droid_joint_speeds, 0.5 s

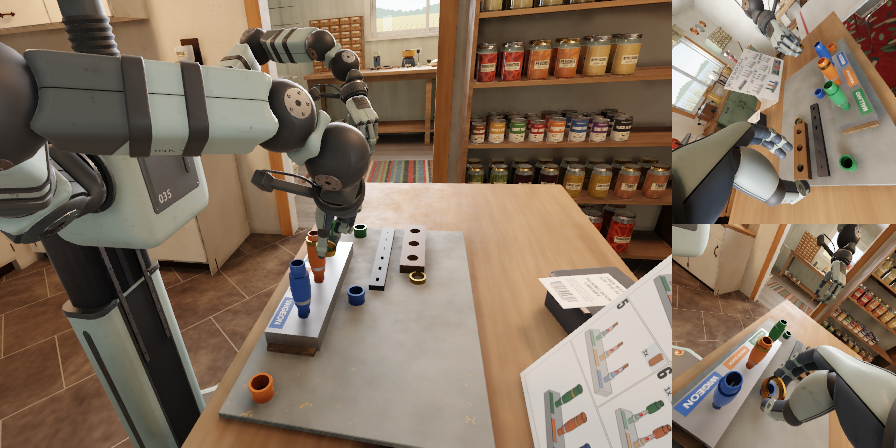R joints 127 36 54 99 32 -50 -87, 440 -94 177, -25 1 -97, 6 100 -1, 26, tips 13 20 104, 20 59 105, 5 58 106, -8 36 48. L joints 168 60 21 114 40 -35 -87, 435 277 218, 0 1 -100, -56 83 0, 39, tips 12 -13 105, 20 -65 106, 5 -65 105, -9 -34 55. Torso joints 728. Base. Camera 582 -566 460, -23 86 -45, 97 22 -8

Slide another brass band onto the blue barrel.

[0.01, 0.19, 0.06, 0.35, 0.07, 0.18, 0.06, 0.85, 0.000, 0.000, 0.000, 0.000, 0.000, 0.000, 0.000, 0.000, 0.000, 0.000, 0.000, 0.000, 0.00, 0.00, 0.00, 0.00, 0.00, 0.00, 0.00, 0.52, 0.000, 0.000, 0.000, 0.000, 0.000, 0.000, 0.000, 0.000, 0.000, 0.000, 0.000, 0.000, -0.001, 0.000, 0.000, 0.000]
